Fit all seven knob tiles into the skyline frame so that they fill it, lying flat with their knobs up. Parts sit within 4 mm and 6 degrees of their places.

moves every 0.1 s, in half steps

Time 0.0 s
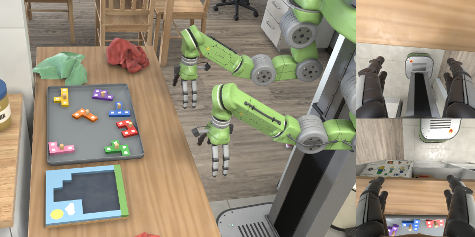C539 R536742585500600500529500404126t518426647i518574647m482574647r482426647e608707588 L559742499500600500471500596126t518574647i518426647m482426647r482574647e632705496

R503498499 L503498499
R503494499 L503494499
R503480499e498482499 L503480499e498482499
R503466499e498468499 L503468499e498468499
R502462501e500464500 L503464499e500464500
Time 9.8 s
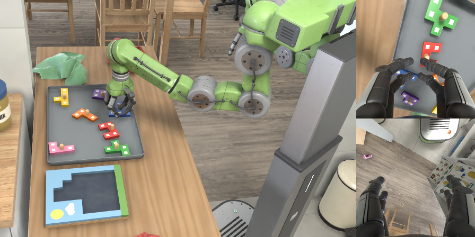C539 R606735673500600500427500432126t518426647i518574647m482574647r482426647e641700610 L475743549500600500419500442017t518518645i518485645m482485645r482515645e547702531

L463510484499448502500e467506500
L467514484500452500500m500496501r500504501
L473520486502462501500
L481524488501472503500
L491522492499482502500
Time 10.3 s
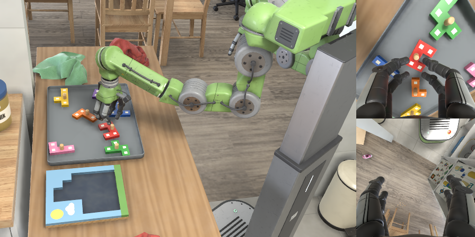C539 R606735673500600500427500432126t518426647i518574647m482574647r482426647e641700610 L467748545501600500445500417026t518521646i518479647m482479647r482521647e540705531

L498514499
L502506501
L503500499
hold
hold
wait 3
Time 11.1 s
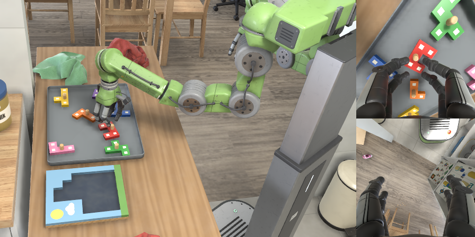C539 R606735673500600500427500432126t518426647i518574647m482574647r482426647e641700610 L467750545500600500446500416026t518521646i518479647m482479647r482521647e540707531

L502506501t500496500i500505500m500505500r500495500
L500514500
L500518500t500496500i500505500m500505500r500495500
L501518498t500496500i500506500m500505500r500495500
L503516499t500496500i500505500m500505500r500495500
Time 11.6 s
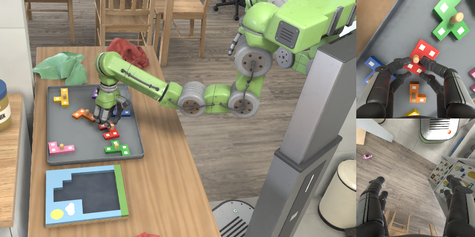C539 R606735673500600500427500432126t518426647i518574647m482574647r482426647e641700610 L466754545500600500446500416016t518517646i518484647m482484647r482516647e540709531

L503510499t500496500i500506500m500505500r500495500
L503504499t500496501i500506500m500505500r500495500
Lt500501500i500501500m500505500r500495500
Lm500505500r500495500
Lm500506500r500494500
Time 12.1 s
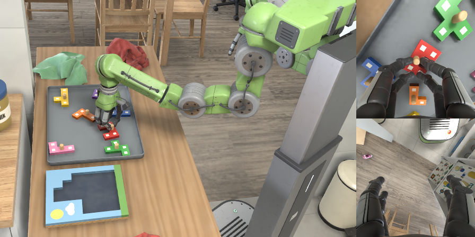C539 R606735673500600500427500432126t518426647i518574647m482574647r482426647e641700610 L466755545500600500446500416012t518516647i518487648m482491647r482509647e540709531

Lt500495498i500507497m500504498r500496498
Lt500488496i500517493m500512493r500488493
Lt500482492i500525487m500521487r500479487
Lt500481491i500528485m500523486r500477486
hold
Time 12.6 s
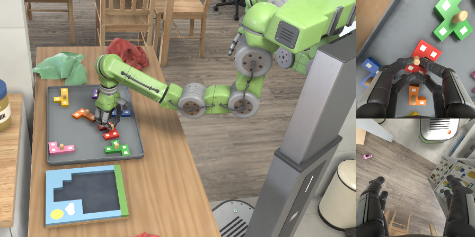C539 R606735673500600500427500432126t518426647i518574647m482574647r482426647e641700610 L466756545500600500446500416008t518513646i518489646m482495645r482505645e540710531

Lt500482492i500527486
L503492499m500522488r500478488
L503486499
L502478501
L502474501
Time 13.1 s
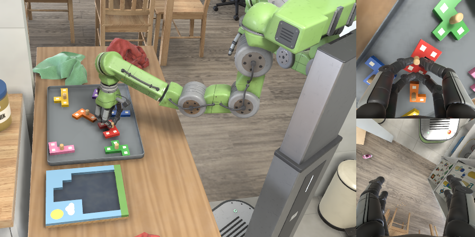C539 R606735673500600500427500432126t518426647i518574647m482574647r482426647e641700610 L466752545500600500446500416008t518513646i518490647m482495645r482505645e540708531

L501476498
L503482499
hold
hold
L501498498
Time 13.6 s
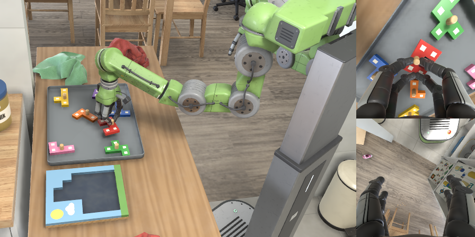C539 R606735673500600500427500432126t518426647i518574647m482574647r482426647e641700610 L466750545500600500446500416008t518513646i518490647m482495645r482505645e540706531

hold
hold
L503490499
L503478495
L507468478
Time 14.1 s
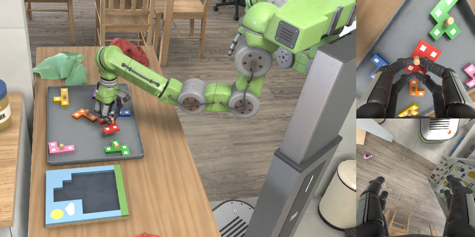C539 R606735673500600500427500432126t518426647i518574647m482574647r482426647e641700610 L466747544500600500446500416008t518513646i518490647m482495645r482505645e539705531

L509464459500504500500
L512470432500506500500
L516476411500508500500
L520484397500510500500
L518490391500510500500
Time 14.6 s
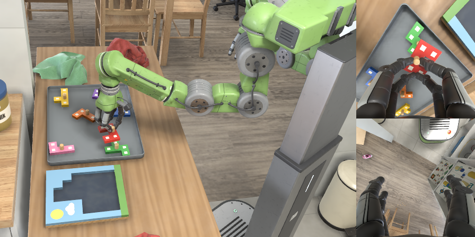C539 R606735673500600500427500432126t518426647i518574647m482574647r482426647e641700610 L470740523499600500440500420007t518513646i518490647m482495645r482505645e543701524

L518494391500510500500
L518498391498510499500
L519498390498510499500
L519498390498510499500
L518500391498508499500
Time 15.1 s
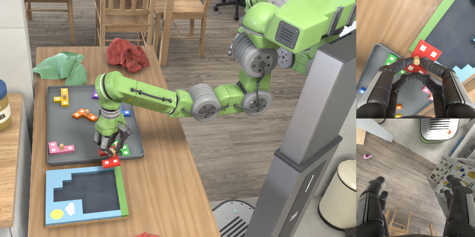C539 R606735673500600500427500432126t518426647i518574647m482574647r482426647e641700610 L475740493500600501433501426007t518513646i518490647m482495645r482505645e546699515

L518498391498508499500
L519498394499510502500
L518500400499510502500
L516502413497508501500
L514502433497506501500
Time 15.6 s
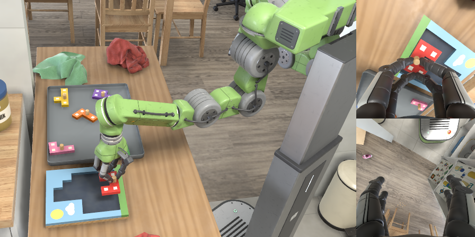C539 R606735673500600500427500432126t518426647i518574647m482574647r482426647e640700610 L479741467500600501427501432007t518513646i518490647m482495645r482505645e544696504

L509504456
L507506474
L505506489
hold
hold
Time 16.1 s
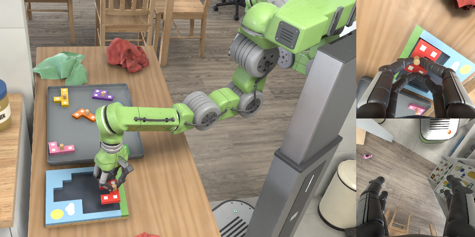C539 R606735673500600500427500432126t518426647i518574647m482574647r482426647e640700610 L479742462500600500427500432007t518513646i518490647m482495645r482505645e543696501

hold
hold
L503500499
hold
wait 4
L504496500
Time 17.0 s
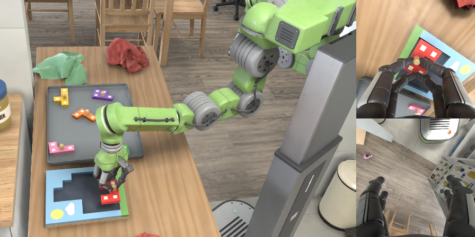C539 R606735673500600500427500432126t518426647i518574647m482574647r482426647e640700610 L479743462500600500427500432007t518513646i518490647m482495645r482505645e543697501

hold
hold
L504498500
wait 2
L503506499500502500500
L503516499
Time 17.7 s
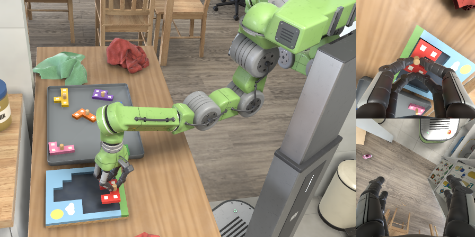C539 R606735673500600500427500432126t518426647i518574647m482574647r482426647e640700610 L480743462500600500426500433007t518513646i518490647m482495645r482505645e544697502

L502524501500502500500
L502526501
L503524499
L504520500
L503514499
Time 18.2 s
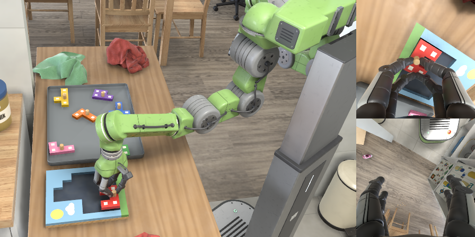C539 R606735673500600500427500432126t518426647i518574647m482574647r482426647e640700610 L479750462500600500426500433007t518513646i518490647m482495645r482505645e544701502

L503510499
L506508499
L506508499e504500500
L506506499e504498500
L506504499
